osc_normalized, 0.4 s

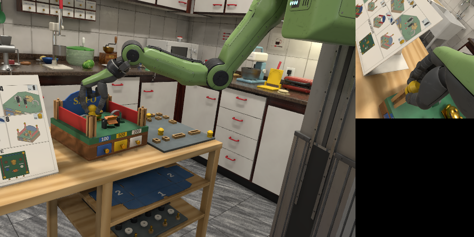R 617 -254 973, 5 1 -100, 96 -29 5, 14, tips 15 28 124, 24 57 125, 6 59 125, -11 43 56. Base. Camera 600 642 1225, -28 -92 -28, -96 25 12

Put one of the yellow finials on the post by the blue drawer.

[-0.002, -0.006, 0.046, 0.020, 0.004, -0.034, 1.00, -0.008, -0.010, 0.008, 0.000, 0.000, 0.000, 0.000, 0.000, 0.000, 0.000, 0.000, 0.000, 0.000, 0.000, 0.000]
